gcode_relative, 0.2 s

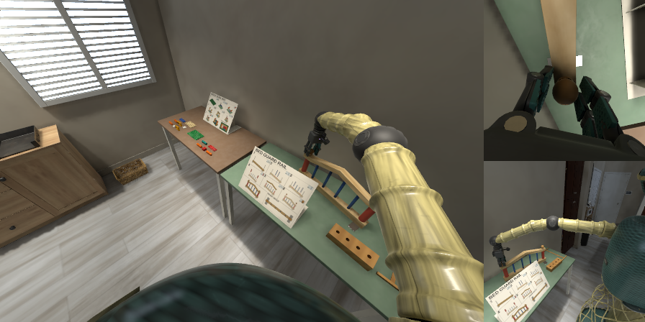R 1037 -110 220, 1 0 -100, -49 87 0, 47. Base. Camera 128 28 883, 69 26 -68, 35 -94 0

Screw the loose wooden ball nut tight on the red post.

G91 G1 X-0.6 Y-0.5 Z-0.3 A0.2 B-0.1 C22.7 S47.0
